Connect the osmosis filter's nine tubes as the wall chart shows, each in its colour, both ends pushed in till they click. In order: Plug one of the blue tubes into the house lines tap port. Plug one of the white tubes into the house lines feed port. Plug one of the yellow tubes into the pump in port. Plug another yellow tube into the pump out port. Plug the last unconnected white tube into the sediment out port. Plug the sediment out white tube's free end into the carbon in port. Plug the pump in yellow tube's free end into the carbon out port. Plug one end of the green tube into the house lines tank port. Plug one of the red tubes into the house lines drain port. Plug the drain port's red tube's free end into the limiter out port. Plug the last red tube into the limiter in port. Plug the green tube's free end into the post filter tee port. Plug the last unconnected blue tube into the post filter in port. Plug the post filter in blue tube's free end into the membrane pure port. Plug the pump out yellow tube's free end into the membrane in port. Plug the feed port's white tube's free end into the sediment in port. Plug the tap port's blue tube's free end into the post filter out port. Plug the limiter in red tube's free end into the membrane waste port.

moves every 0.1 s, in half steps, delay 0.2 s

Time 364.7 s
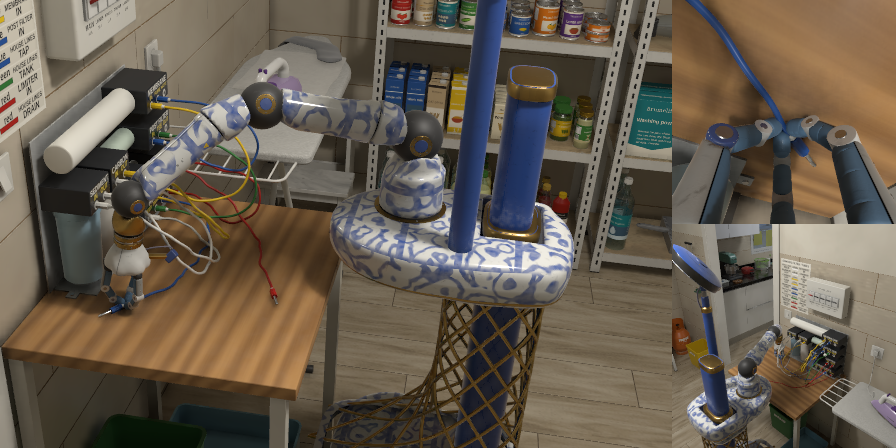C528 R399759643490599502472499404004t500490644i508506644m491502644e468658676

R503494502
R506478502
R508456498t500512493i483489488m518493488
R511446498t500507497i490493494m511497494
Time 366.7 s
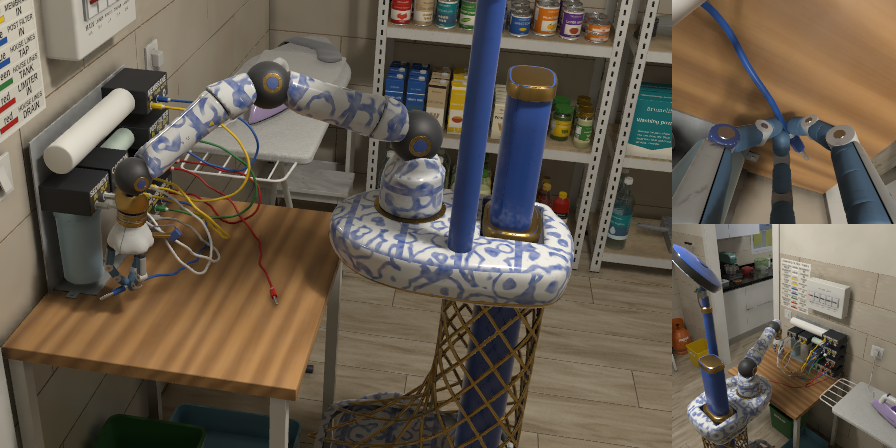C528 R401746642490599502472499404004t500489645i510506646m493501643e471647678

Rt500507497
hold
hold
Ri489493494m508499496
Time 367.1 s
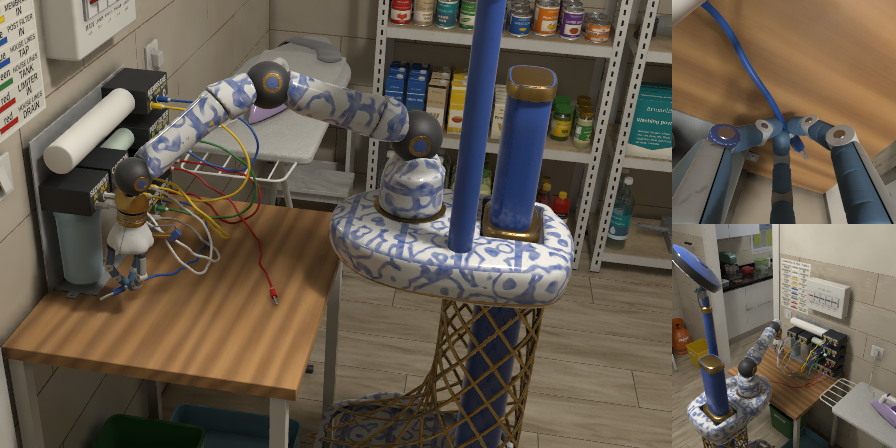C528 R401746642490599502472499404003t500490645i510506646m493501644e471647678

hold
hold
R508498498
R519498496500502500500
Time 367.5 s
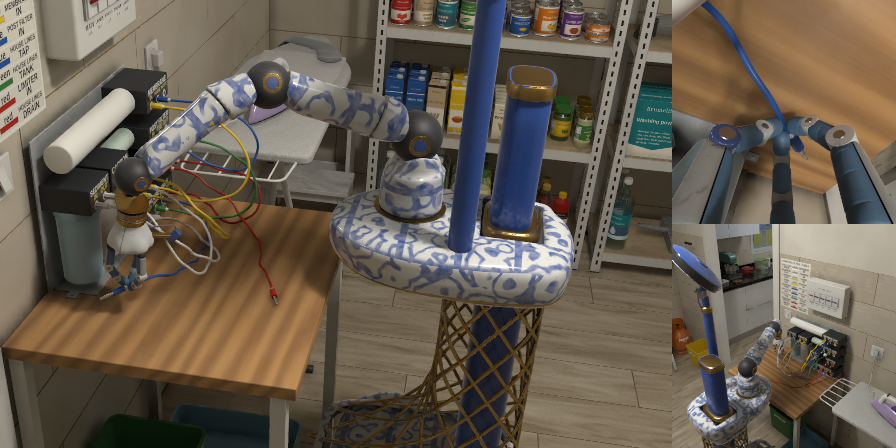C528 R401746642490599502472499404003t500490645i510507646m493501644e471647678

R540496490
R560494485498504499500
R580492484498504499500t500508496i488492492m509498495
R592490484500506500500t500510495i486491491m512497494
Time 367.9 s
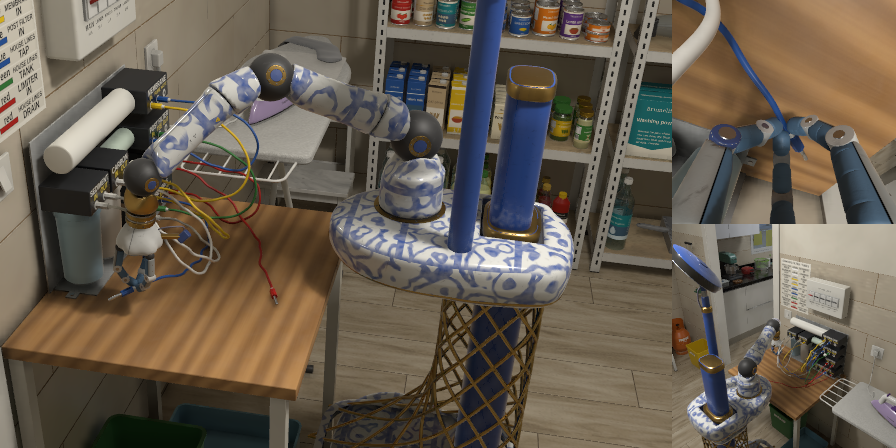C528 R409746640489599502471499404003t500490645i510507646m493501644e474640678

R597486492500506500500t500512494i483489489m514495492
R598484500498506499500t500514493i481488487m516494490
R597480514498508499500t500515491i478486485m518492488
R593478526498508499500t500517489i476485482m520491485
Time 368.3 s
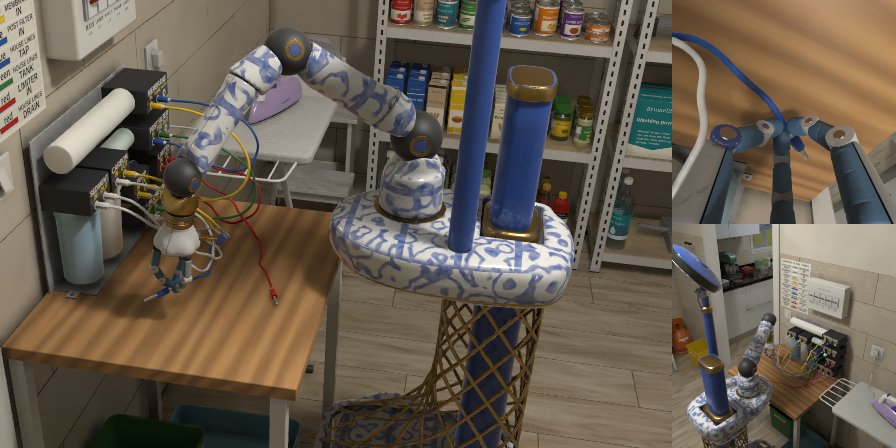C528 R430743638488599502467497406002t500491645i509507646m493501644e483625677

R589474540499508497500
R584472551499510497500
R576472560498510499500t500516490
R570470568498508499500
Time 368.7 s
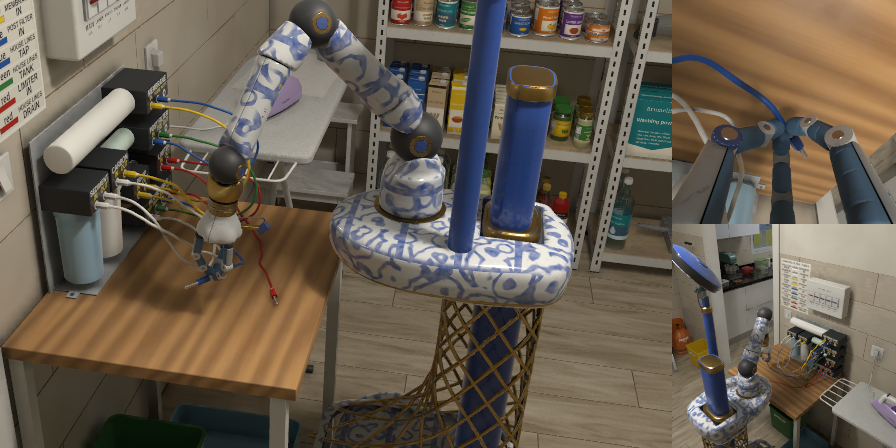C528 R450737646488599501461496408001t500492645i509506646m493500644e496611680

R564468574499508497500
R557468581501510498500
R550470584501510498500
R546470583498508499500
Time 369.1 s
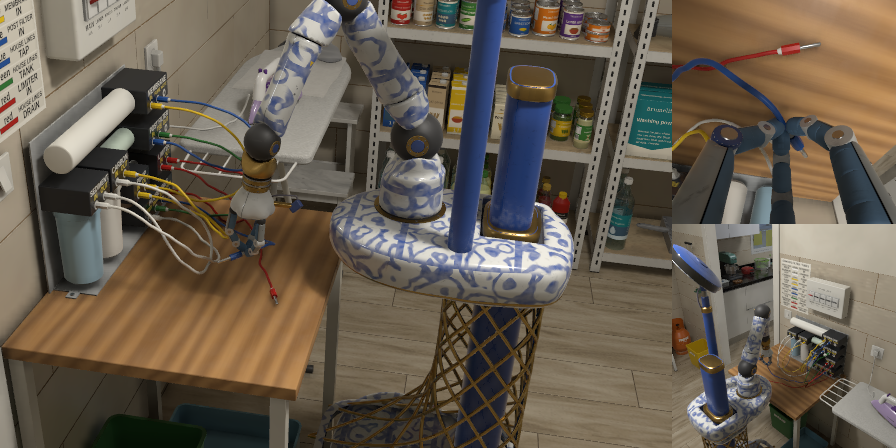C528 R464730662487599501455495411001t500492645i509506646m494500644e511601687

R542468585498508499500
R540468589501510498500
R532472579501508498500
R522478560501506498500
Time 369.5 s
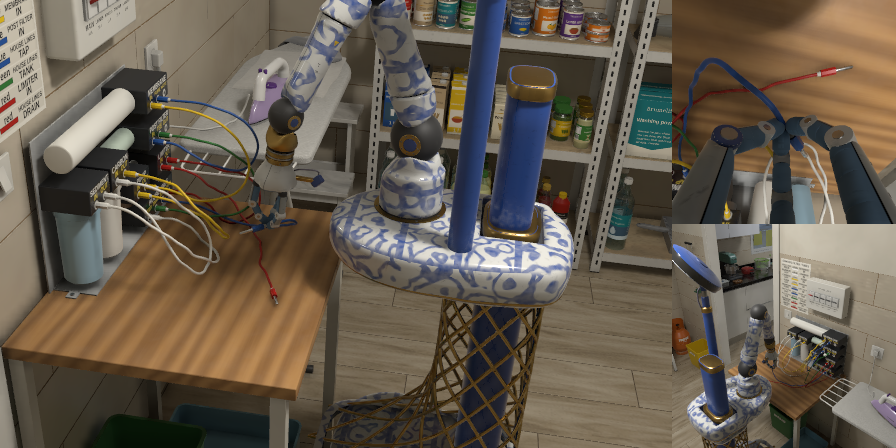C528 R474723681487599501449494414001t500492645i509506646m494500643e528594693

R517484550501504498500
R516486549501504498500
R516484549500506500500
R516484549500506500500t500511494i483490489m514496492
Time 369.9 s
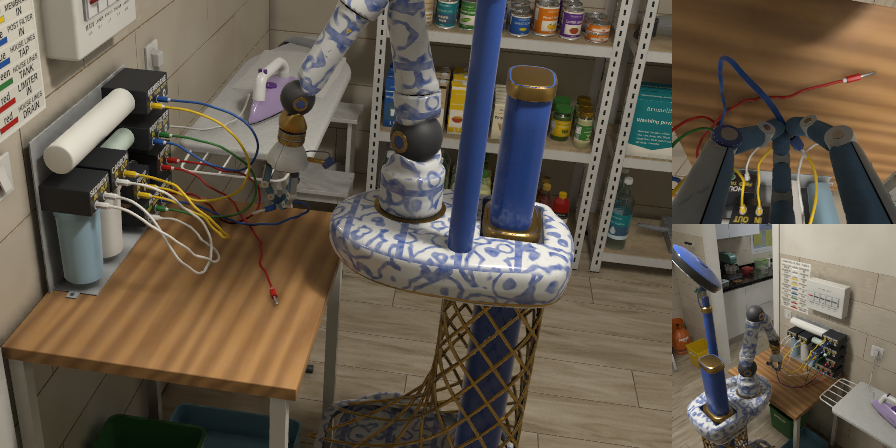C528 R478719693487599501446494416001t500492645i509506646m494500643e536593696

R516484552499506497500t500506497i489493493m508499496e533500527
R515482553498506499500e535502538
R515476568500508500500t500508496i486492492m510497495e549508559
R517470583500510500500t500510494i483490489m513496492e564518581
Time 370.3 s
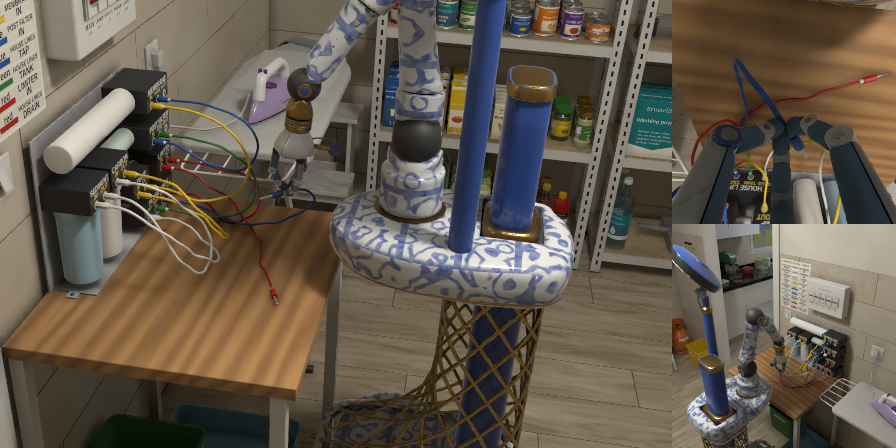C528 R481715705487599501443493418002t500491645i510506646m494500644e544593702

R514468591500510500500t500512493i481489487m515495491e570530590
R513470593500510500500t500514492i479487485m517493489e566536585
R507470594500512500500t500516491i477486483m519492487e550532562
R502470595500514500500t500517490i476485482m520492486
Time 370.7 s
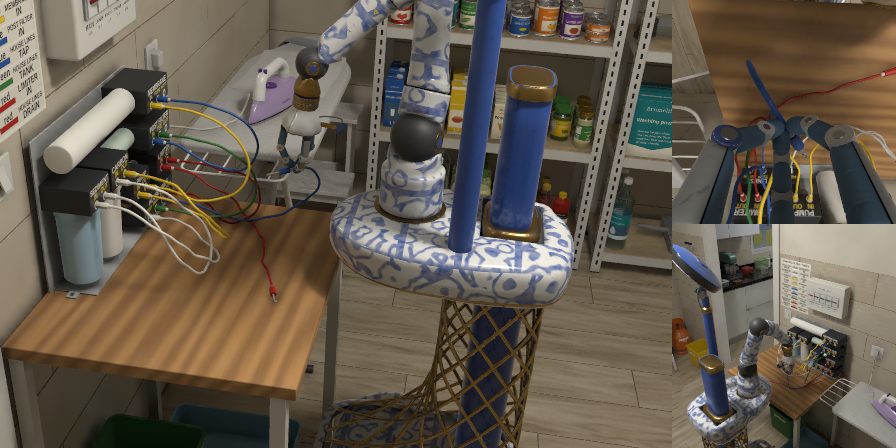C528 R484708724486599501437491423001t500491645i510506646m494500643e559599722

R495470595500514500500
R489470596500514500500
R477472593500516500500
R461474587501518503500
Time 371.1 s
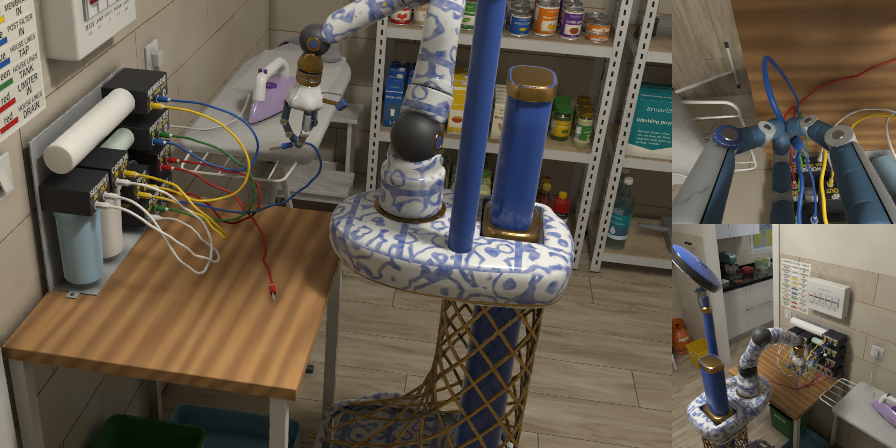C528 R483701746485599501430490430001t500492645i509506646m494500644e565604730

R443480575501520503500
R431486560499520502500i476486482
R417494538501518503500e431524538
R407502520501518503500e423526533
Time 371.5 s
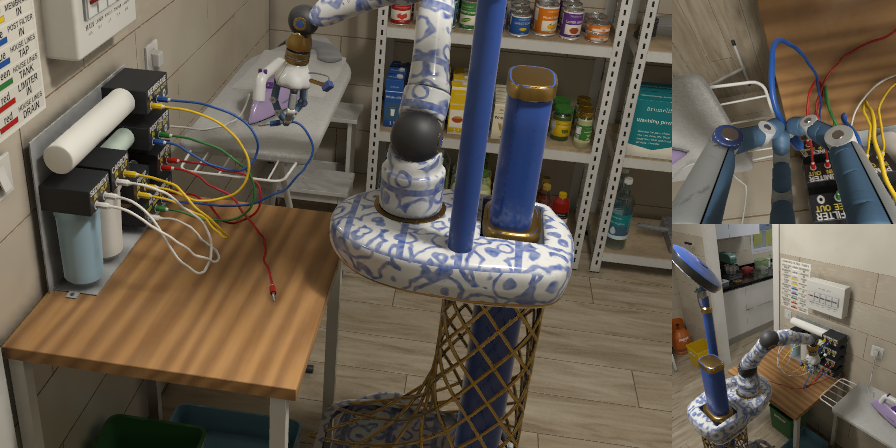C528 R472696762484599501421487440001t500492645i509506646m494500644e556609738

R401508501501518503500e415524523
R398512487502516501500m521492485e413524515
R398516476501512503500
R401520468501512503500
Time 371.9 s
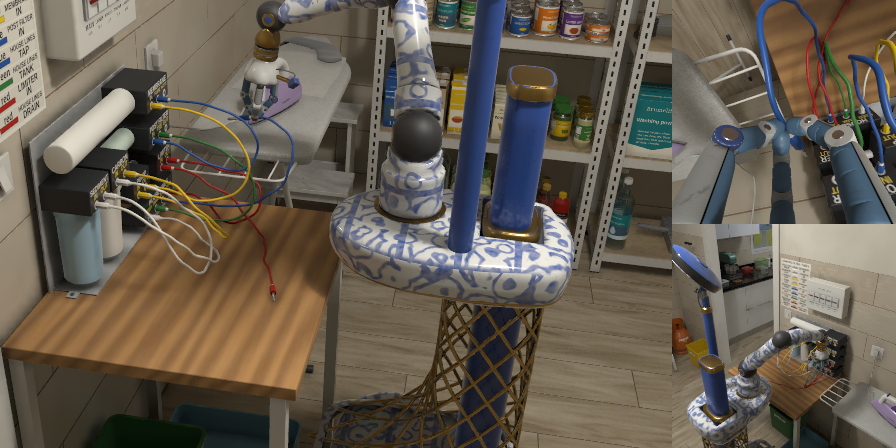C528 R452698764484599501414486451001t500492645i509506646m494500644e538615745

R409520471502510504500
R416520475502508504500
R435520486
R450518493502502501500
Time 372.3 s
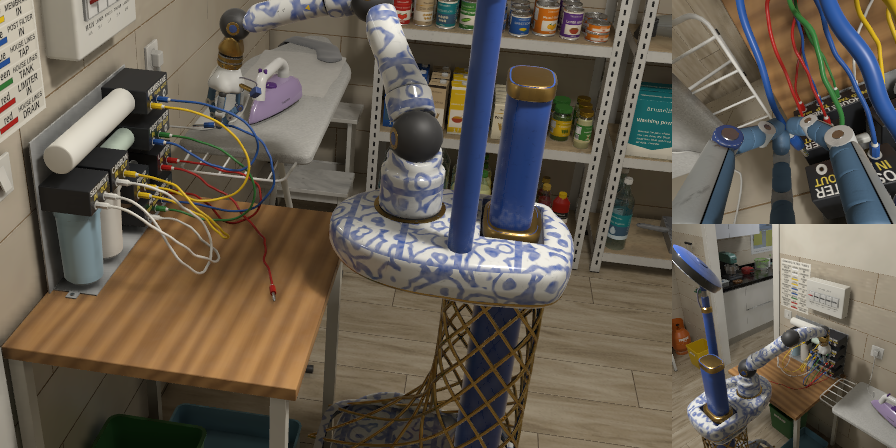C528 R432702758483598502411485458001t500492645i509506646m494500644e521621745

R466512497
R481508499
R491504499
hold
